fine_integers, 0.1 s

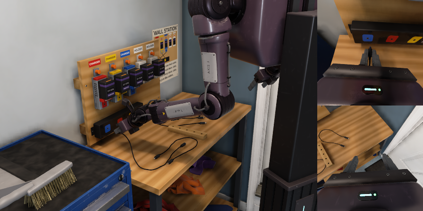R 388 -278 219, 63 -1 -77, 0 -100 1, 74. L 513 394 88, 73 35 -59, 43 -90 0, 11. Base. Camera -725 763 719, 84 -39 -37, -43 -90 -3
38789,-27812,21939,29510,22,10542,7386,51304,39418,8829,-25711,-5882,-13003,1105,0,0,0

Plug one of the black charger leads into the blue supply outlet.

38785,-27802,21938,29506,24,10548,7386,51365,40080,8950,-25385,-6508,-12821,38,10,10,-4
